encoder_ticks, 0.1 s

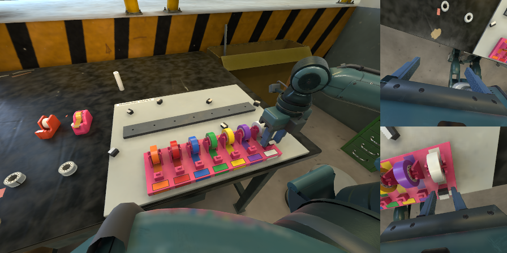R joints 106 96 -100 135 93 -95 -137, 280 -368 73, -1 0 -100, -8 -100 0, 37. L joints 12 127 19 113 -43 100 -150, 289 337 312, 0 0 -100, 0 -100 0, 110. Torso joints 267. Base. Head -22 45. Camera 105 -30 418, 66 -26 -70, -37 -93 0
3249,3142,907,3580,3106,962,493,37,2180,3491,2266,3339,1556,3187,346,110,267,0,0,2048,1800,2555

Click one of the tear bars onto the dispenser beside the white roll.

3251,3142,911,3580,3111,957,493,37,2180,3491,2266,3339,1556,3187,346,110,267,0,0,2048,1800,2555
